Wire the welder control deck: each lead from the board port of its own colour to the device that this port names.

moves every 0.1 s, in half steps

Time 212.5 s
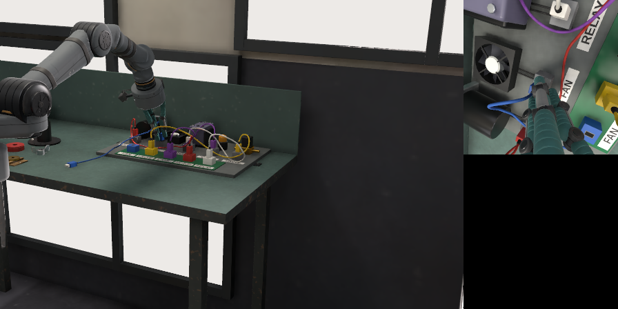C516 R442622718515591539559523423017e407536639

R502528501496506503500
R500518500
R500506500
R500500500496500503500
R500496500
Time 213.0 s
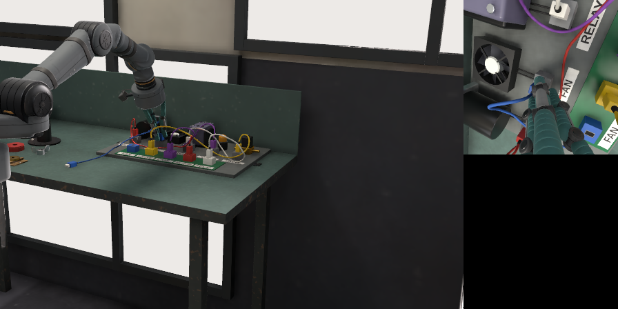C516 R442622718515592537557523421017e406536640

hold
hold
R501496498500500500510
hold
hold
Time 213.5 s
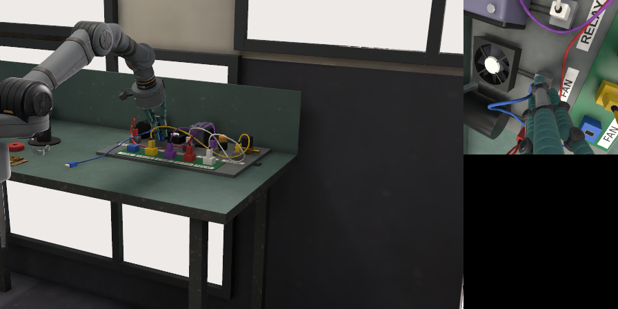C516 R442622718515592537557522421018e406535640

hold
hold
hold
R497490496
R496472491
